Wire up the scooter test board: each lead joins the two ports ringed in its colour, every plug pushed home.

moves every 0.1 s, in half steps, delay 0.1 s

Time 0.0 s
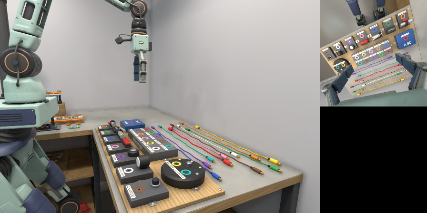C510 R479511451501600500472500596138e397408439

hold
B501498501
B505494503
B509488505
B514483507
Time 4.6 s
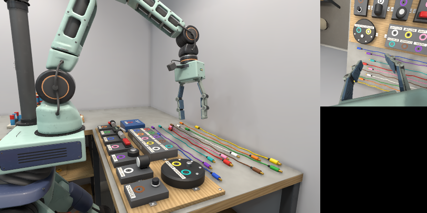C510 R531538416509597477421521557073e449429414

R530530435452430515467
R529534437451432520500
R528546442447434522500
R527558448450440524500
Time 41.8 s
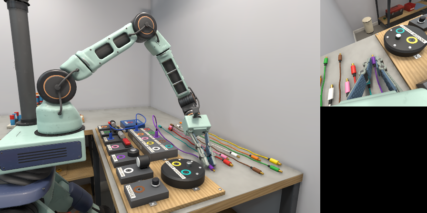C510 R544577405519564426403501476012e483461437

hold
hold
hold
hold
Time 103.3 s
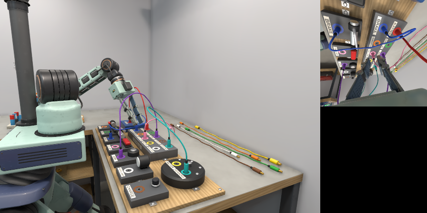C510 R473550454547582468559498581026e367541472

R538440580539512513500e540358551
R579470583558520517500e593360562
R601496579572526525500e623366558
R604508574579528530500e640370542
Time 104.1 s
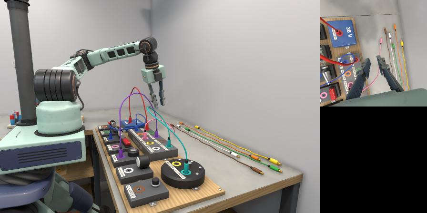C510 R501539487513593535586472542026e409487488

R567546583568524548500e652456463
R542568584560520546500
R517590570541512533500e596516480
R502602553526508521500e567530489
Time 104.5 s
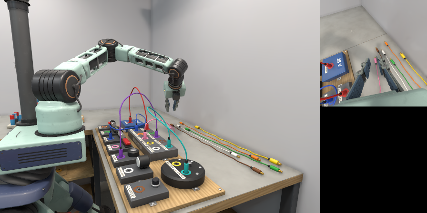C510 R515549504493567574598492517026e441477482

R496586531e533542504
R495570517505502503500e516540509
R497544507e507526507
R498520502
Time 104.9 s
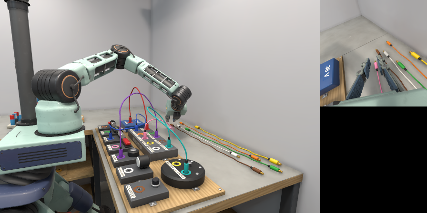C510 R515567512489556582599501513026e451484481

R498508500
hold
hold
hold
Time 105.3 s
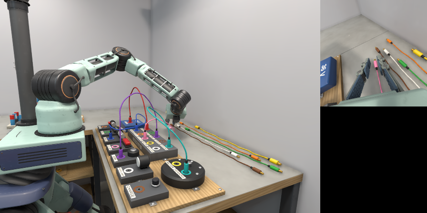C510 R515570512489556582599501513026e452486481

Re504482491
Re519452472
R502500498e532434455
R500500498498500500500e535432449
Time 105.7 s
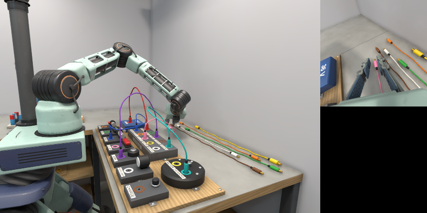C510 R515570512489556582599500513026e454481479

Re536438444
R498500500e537444440
Re537452440
R500500500e537458438
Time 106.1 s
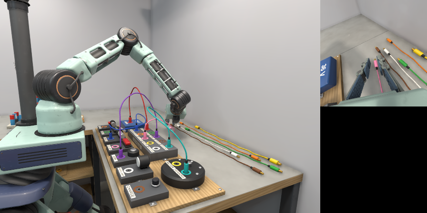C510 R515570512489556582599500513026e462468467

Re537464438
Re537470436
R498500500e535476436
Re535482436
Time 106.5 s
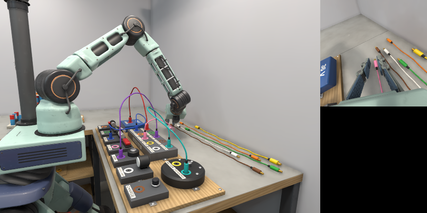C510 R515570512490557582599500512026e470460453

Re533486439
Re527492450
hold
hold
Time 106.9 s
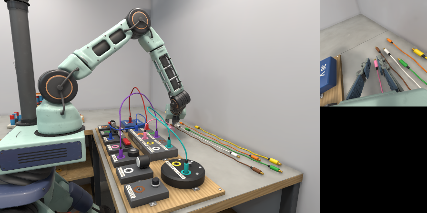C510 R515569512490557582599500512026e476457441

hold
hold
R502512500500500500494
R504522499
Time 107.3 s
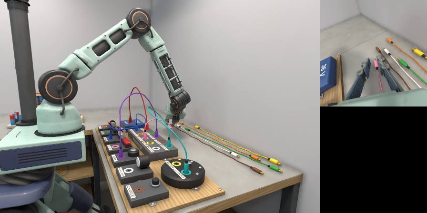C510 R515570512490557582599500513026e477457440

R504528497
R502524500
R500520500
R500514500
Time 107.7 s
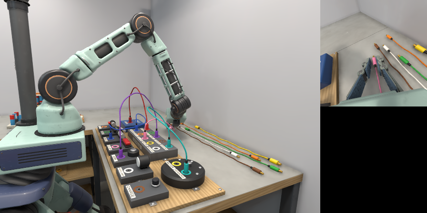C510 R516575512490557582599500513020e480460441

hold
R500504500500500500500
hold
hold
R498504500500500500480
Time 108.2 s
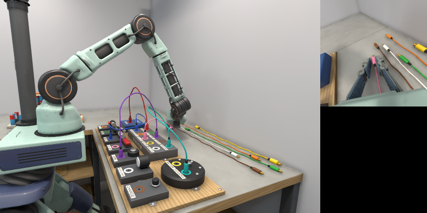C510 R516576512490556582599500513020e481461441

hold
hold
hold
hold
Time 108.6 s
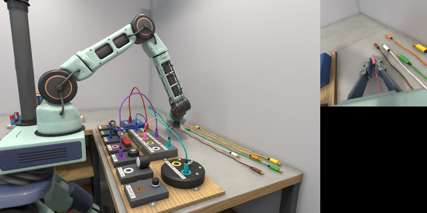C510 R516576512490556582599500512011e481462441

hold
hold
hold
R498476498
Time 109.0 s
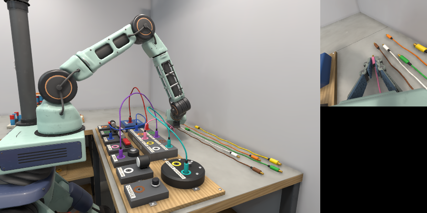C510 R516576512490556582599500512011e481462441

R497446496498500500500
R491408487494498499500
R481388477489498498500
R469382465479500498500
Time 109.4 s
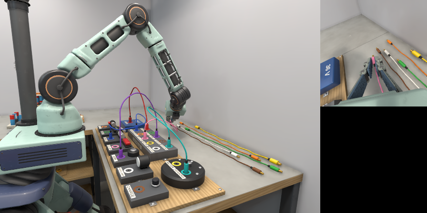C510 R515562510490559580599500513011e475453438

R459384457469500496500
R451388448456498494500
R446398441448496494500
R442408432442498493500
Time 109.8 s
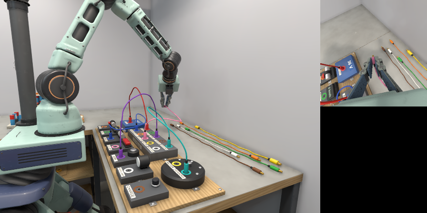C510 R505538500492577563599499513011e450433429

R437424426442498493500
R431442417439498491500
R426462412439500491500
R423482407440500493500
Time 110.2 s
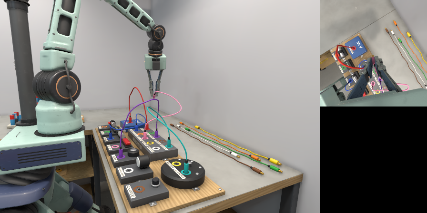C510 R491523484498597526599498515011e430425416

R420498401438498494500
R420516403438498494500
R420530403438500494500
R423546407442500493500
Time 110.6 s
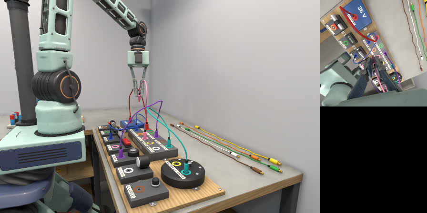C510 R474524463505598483599498516011e423423409

R428558410448498494500
R433572413458498496500
R443582417469500498500
R461594426482502499500
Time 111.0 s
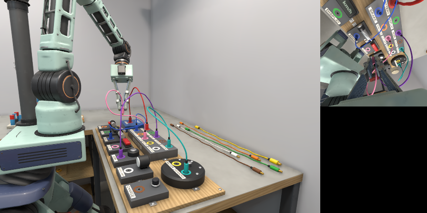C510 R459538444510586450598499517011e423424415

R481598443492500501500
R494586460
R500566478
R500538492
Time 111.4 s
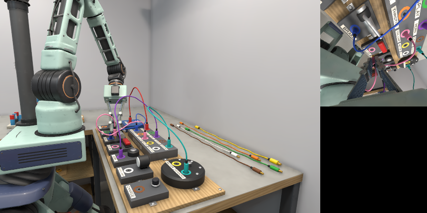C510 R456558433509583444598500517011e426427427

R500518498
hold
hold
R500500502
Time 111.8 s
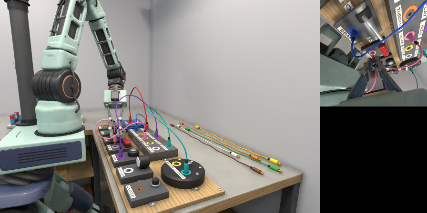C510 R456561432509583445598500517011e427428431

hold
hold
hold
hold
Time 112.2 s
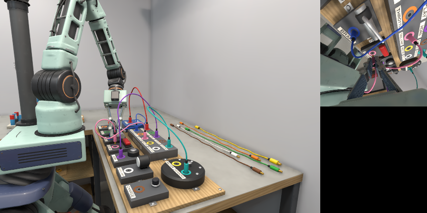C510 R456561433509583445598500517011e427428431

hold
R500508500501500496500
R500516500
R498518502499500496500
R500514502e496506521
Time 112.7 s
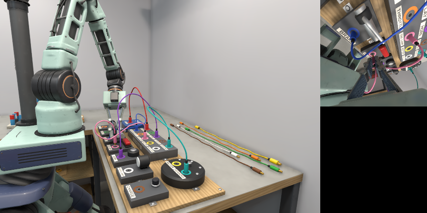C510 R456563433511583445598498517011e427429433

R500512500
R502512500502500500500
R502510502
hold
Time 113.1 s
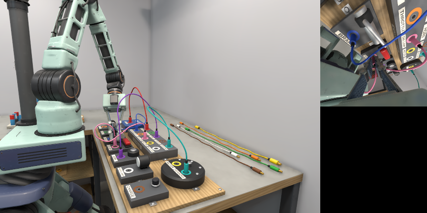C510 R455566433511583445599498517011e427430436

hold
R502512500
R502518500
R502518500
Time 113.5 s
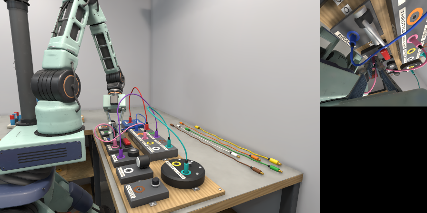C510 R455566433511583445599498517011e427430437

R502516500
hold
R502516500
hold
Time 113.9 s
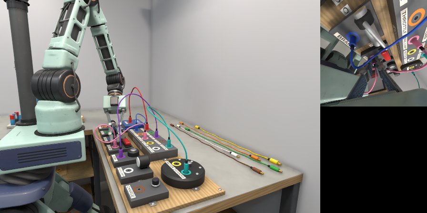C510 R455567433511582444599498517011e428431439

hold
R502508500
R502500500
hold
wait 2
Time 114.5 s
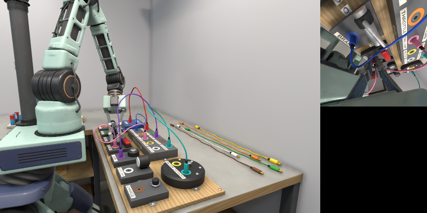C510 R455567433511583445599498517011e427431437

R500500500500500500515
hold
hold
hold
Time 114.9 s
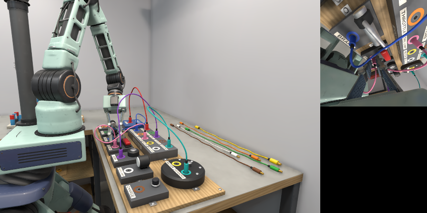C510 R456567433511583445599498517022e427431437

R501496504
R497476517
R494452532
R491424551
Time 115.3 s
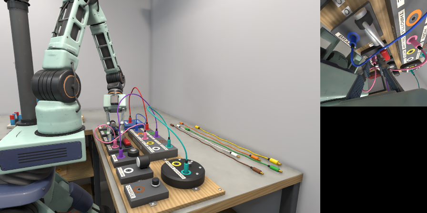C510 R455565434511583445599498517026e427430436

R490402563500500500500
R488386567502500502500
R491384561505500503500
R502380555511498506500
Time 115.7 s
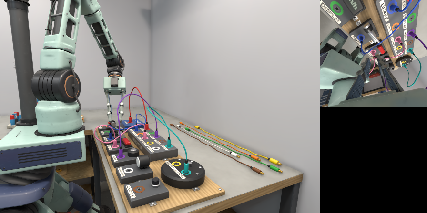C510 R453545447511584447598498517026e423426424

R518380552520498508500
R542398559529498513500
R565418575536496516500
R584446586540494517500
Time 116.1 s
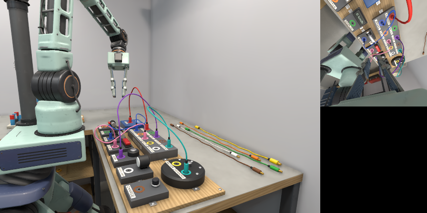C510 R456520459507591460598501519026e421423411

R593466592544494518500
R593484592544494516500
R595494594546494516500
R595506594547492513500
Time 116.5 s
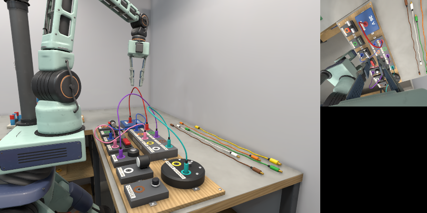C510 R474511478495599490597508525026e426424417

R597514591549494513500
R595526590549494513500
R594538588549494511500
R587554583549496511500
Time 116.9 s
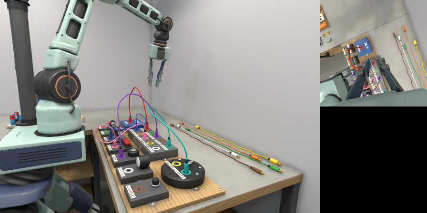C510 R494513498483596523594509533026e439429429

R582568578549496511500e591554542
R577586571549496509500
R566600567546496507500
R554610557538498507500
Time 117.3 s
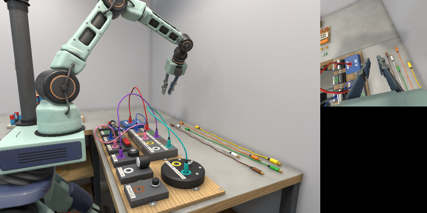C510 R511527515473581552592505540026e458441438

R540620551530500507500
R527626548521502504500
R514622540515502501500
R503598528
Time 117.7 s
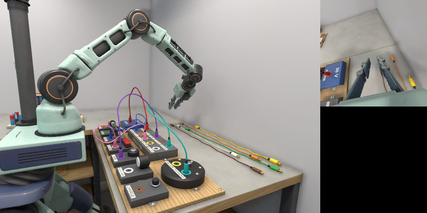C510 R520551527468566568591501542026e477459443

R499574516
R499546506
R500522502e502512510
R500506500
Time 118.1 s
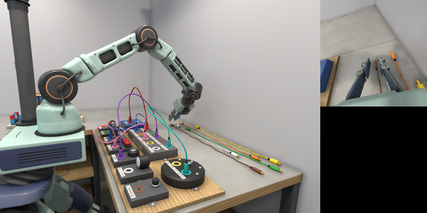C510 R520568531468564570591500542026e483469447

hold
R500500500500500500500
hold
R500504500500500500494
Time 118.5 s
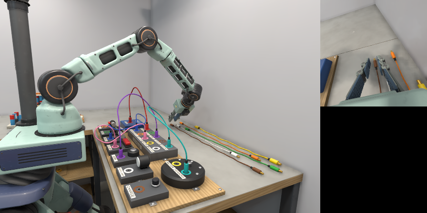C510 R520568531468564570591500542026e483470447

R500512498
R497524496
R498528498
R498530498
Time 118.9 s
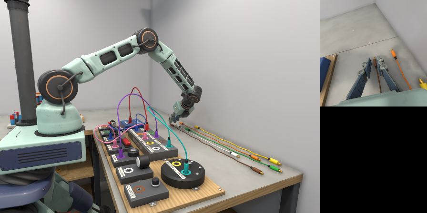C510 R520572531468564570591500542020e483471448

R500522500
R500514500
R500508500
hold
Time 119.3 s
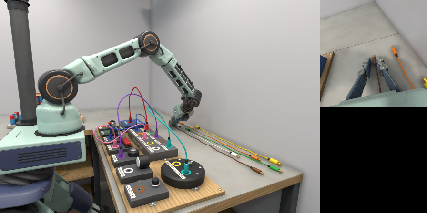C510 R520576531468564570591499541020e485474448

hold
R500504498500500500490
R500504498500500500490
R500504500498500500490
R500504500498500500488
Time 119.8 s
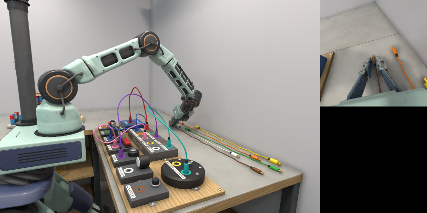C510 R520576531468563571591499542012e485474448

hold
hold
hold
hold
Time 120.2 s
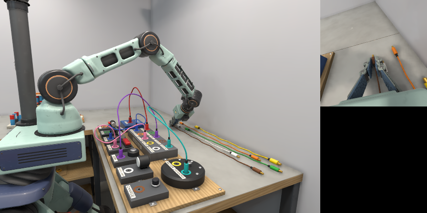C510 R520576531468563570591500542011e485474448

R500478500
R501450494
R497418474493502503500
R495408450483506509500
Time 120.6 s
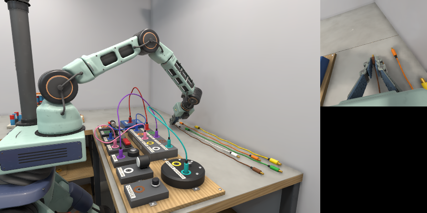C510 R520571530468564570591500541011e484471447

R493420422467512519500
R490446404452518527500
R491464400441524532500
R492472404435528531500
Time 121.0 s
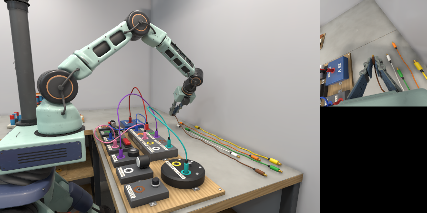C510 R519555515466574558593519530011e475457443

R493476408432530527500
R492478404432532525500e482506532
R491480402430534519500e486512533
R489480402428534516500
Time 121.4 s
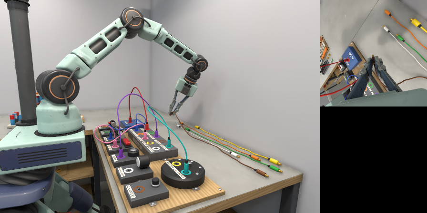C510 R517549494459587527590544494011e469455448

R490480404429534512500
R491480402428534508500
R490480396427534504500
R488480392429532499500
